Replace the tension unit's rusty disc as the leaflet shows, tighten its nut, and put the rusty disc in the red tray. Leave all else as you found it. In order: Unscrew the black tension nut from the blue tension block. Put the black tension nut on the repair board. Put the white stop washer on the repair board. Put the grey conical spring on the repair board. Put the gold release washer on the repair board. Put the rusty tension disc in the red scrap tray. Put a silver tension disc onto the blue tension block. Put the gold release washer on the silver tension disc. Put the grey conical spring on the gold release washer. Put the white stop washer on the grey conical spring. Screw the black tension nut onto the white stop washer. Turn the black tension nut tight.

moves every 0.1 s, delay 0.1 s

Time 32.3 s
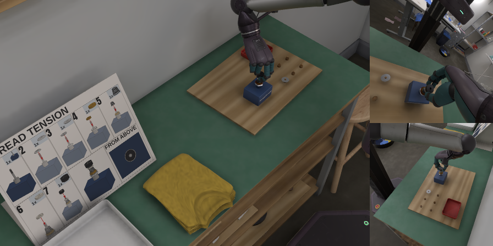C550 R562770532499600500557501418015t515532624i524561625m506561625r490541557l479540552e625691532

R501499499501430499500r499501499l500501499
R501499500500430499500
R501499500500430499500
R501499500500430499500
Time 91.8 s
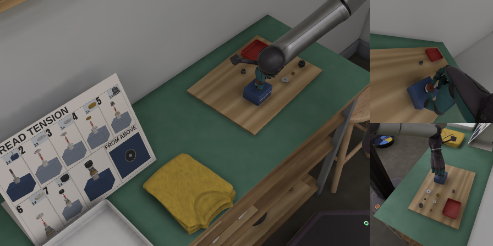C550 R563781532500600500517500599010t518528606i518563607m507543572r490540564l479540558e632686534

R501489500t500505498i501494498m500500497r500500497l500500498
R501486500t500505498i501492497m500500497r500500497l500500498
R501484500
R501484500t500506497m500500497r500501497l501501498
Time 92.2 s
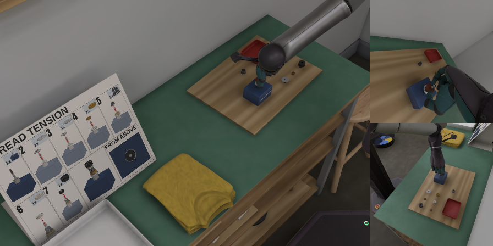C550 R563778532500600500517500599009t518529607i518563609m507543568r490540560l479539555e632684534

R500483500
R500484499m500500497r500501498l500501498
R500484499e505492500
R501484501e505495500
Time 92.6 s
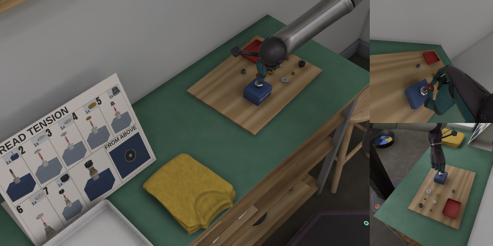C550 R563773532500600500517500599009t517529607i518563609m507544565r490541558l479541553e633680534

R502486508t500505497m500501499r500501499l500501499e507494500
R503490518e510495501
R503495533e513497502
R504499546i502492495m500501499r499501499l500500499e516499503
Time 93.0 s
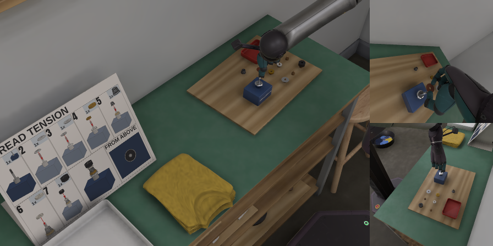C550 R564769535500600500517500599009t518529607i518563609m507544563r490542557l478542552e635678534

R505503557e518503504
R506506563e517506504
R506510566e514511504
R506514566
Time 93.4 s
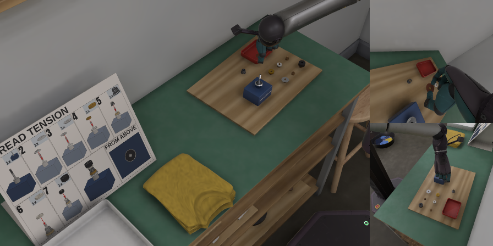C550 R565770554500600500517500599010t518529607i518563608m507545563r490543556l478542551e641678535

R506520564
R506525561
R506533554
R505539545
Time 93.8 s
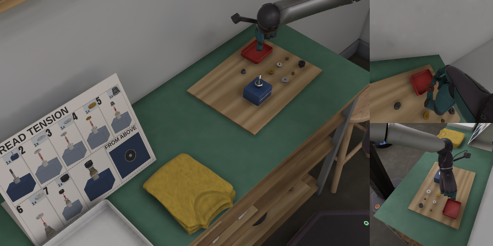C550 R567777575500600499517501599010t517529607i518563608m507545563r490543556l478542551e643684536

R504538530e491532501
R502532517e492526500
R501521506
hold
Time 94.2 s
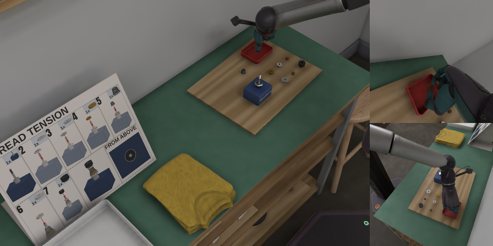C550 R568789585500600499517501599010t517529607i518563608m507545563r490543556l478542551e641693536

hold
hold
hold
R502500499500499500500
R503500500
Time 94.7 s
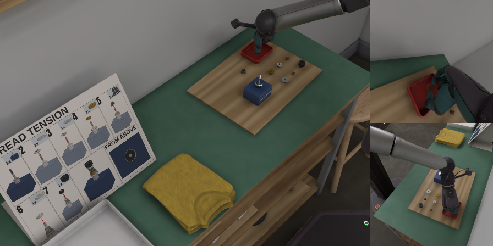C550 R568791586500600500517500599010t517529607i518563608m507545563r490543556l478542551e640695536

R503501500500499500500
R502502500500499500500
R501507499
R501512499
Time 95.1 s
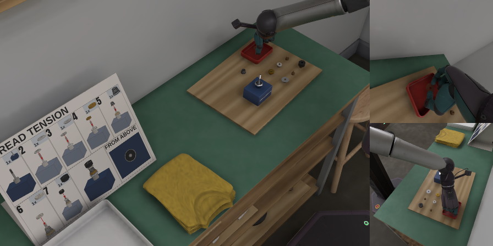C550 R568791586500600500515500599010t517529607i518563608m507545563r490543556l478542551e641695536

R501513499
R501511499
R500506499
hold
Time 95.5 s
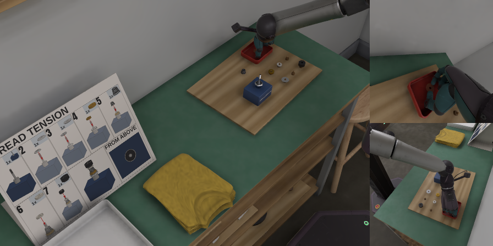C550 R569795586500600500515500599010t517529607i518563608m507545563r490543556l478542551e640697536

hold
hold
Rt500503498i500496498
Rt499500500i500499500
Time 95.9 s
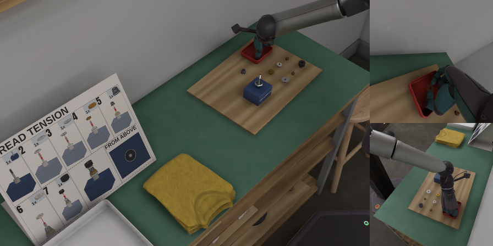C550 R569796586500600500515500599010t517529607i518563608m507545563r490543556l478542551e640698536

Rt500498500i500502500
Rt500495500i500504500
Ri500505500
Rt500498500m500499503r500499502l500499502
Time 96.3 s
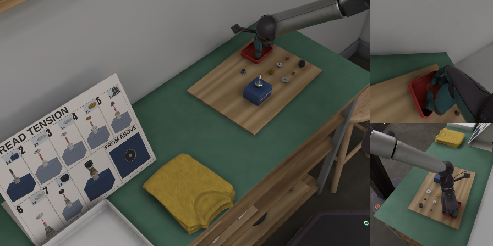C550 R568796586500600500515500599013t517527607i518565608m507545563r490543556l478542551e640698536

Rm500499505r500500503l501499504
Ri499501500m500499506r500499504l500499503
R501496499m500500506r500500504l500500503
R501490499m500499505r500500503l500500503
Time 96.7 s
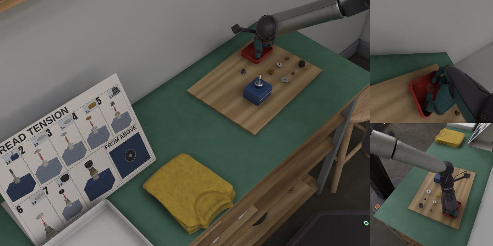C550 R568796586500600500515500599016t517525607i518568608m507544567r490542559l478540554e640698536

R501484499m500500504r500501503l501500502
R501480499t500501500i500499500r500500502l501500502
R503480495m500500502r500500502e507491502
R507483488l500500502
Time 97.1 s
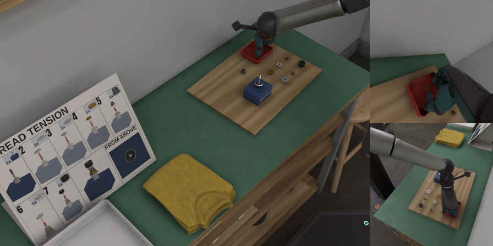C550 R569792586500600500515500599016t517525607i517568608m507544573r490542563l478540557e641695536

R514488476r500499501
R522493462r500499501l500499501
R528496450500501500500
R533498443r500499501e526485500
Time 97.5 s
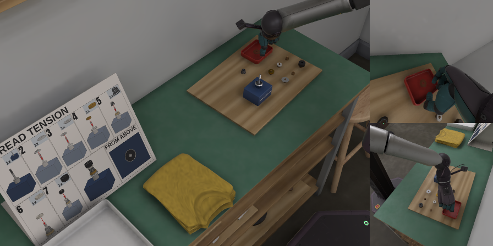C550 R572788579500600500515500599015t517526607i517568608m507543574r490541565l478540559e646690537

R535501440e525491500
R535504440l501500501e524495500
R530506447e518499500
R524509458500501500500
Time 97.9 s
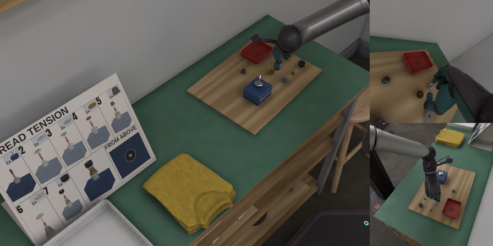C550 R583787560500600500516500599015t517526607i517568608m507543574r490540566l478539559e655686537

R516508472
R509505485
R504502493
hold
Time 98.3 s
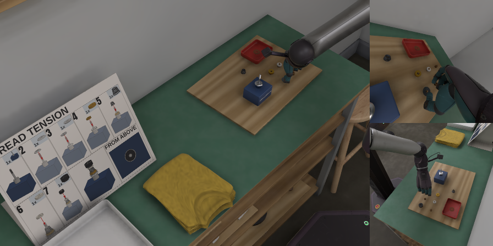C550 R589790549499600501517500599015t517526607i517568608m507543574r490540566l479539560e657687537

hold
hold
R500502499t500497500i500503500
R499504498
R499508498
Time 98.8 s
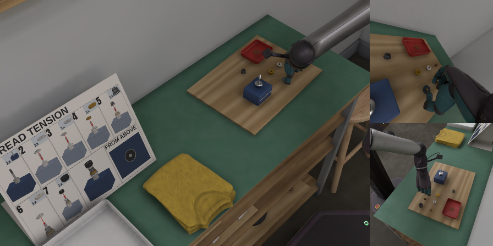C550 R589791549500600500517500599017t517525607i517569608m507543574r490540566l479539560e657687537

R500510499
R500511500
R500509500500500500500
R500506499
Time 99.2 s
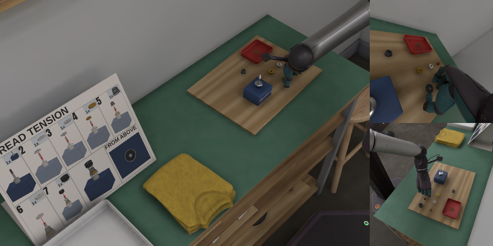C550 R589794549500600500517500599019t517523607i517571608m507543574r490540566l479539560e656689537

hold
hold
hold
Rt500505500i500494500
hold
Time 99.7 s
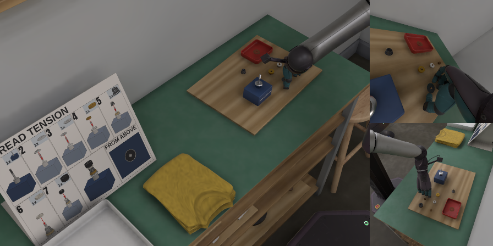C550 R589795548500600500517500599019t517524607i517570608m507543574r490540566l479539560e656690537

Ri501494500
Ri501494500
Ri500497500
Rt500499499i500498498l500500499
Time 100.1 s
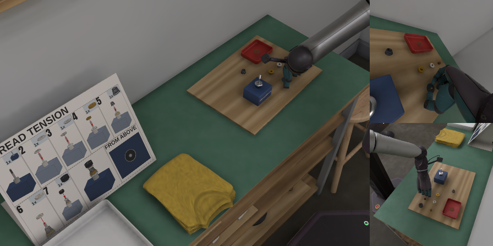C550 R589795548500600500517500599011t517527607i518563609m507543574r490540566l479539560e656690537

R501499499t500502498i500497497m500500497r500500498l500500498
R501497499t500501499i501497498r500500497l500500497
R501493499t501503499i501495499m500500497r500500497
R500488499t500504499m500500497r500500497l501500498
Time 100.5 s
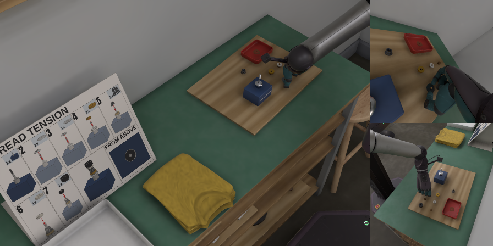C550 R589795548500600500517500599010t517528606i518563607m507543571r490540563l479539557e656690537

R500483499t500505498i501493498m500500497r500500497l501501498e504492499
R499478499i501492497m500500497l501501498
R497473498t500505497i501492496m500500497r500501497l500500498
R490464493m500500497l500500498
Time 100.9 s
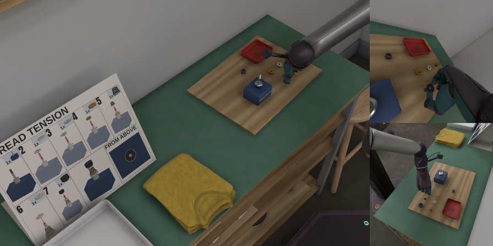C550 R589789548500600500517500599009t518529607i518563609m507544568r490540560l479540555e657687537

R481457487e490477497
R469456478m500500497r500501498l500501498e477480497
R460461471e466487497
R453470467e457495497
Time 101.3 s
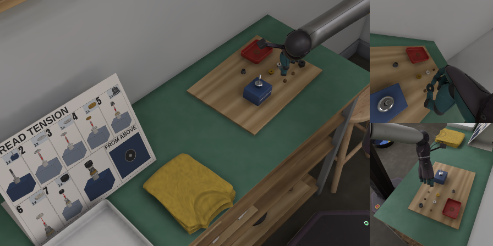C550 R582776544500600500517500599009t518529607i518563609m507544564r490541558l478541552e655680536

R451480466m500501499r500501499l500501499
R458491471
R469498478
R482501486
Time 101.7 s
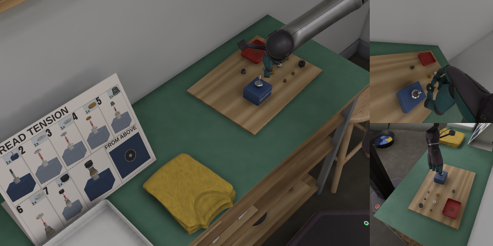C550 R566770534500600500517500599010t518529607i518563609m507544563r490542556l478542551e640679535

R492501493
hold
hold
hold
R501501500
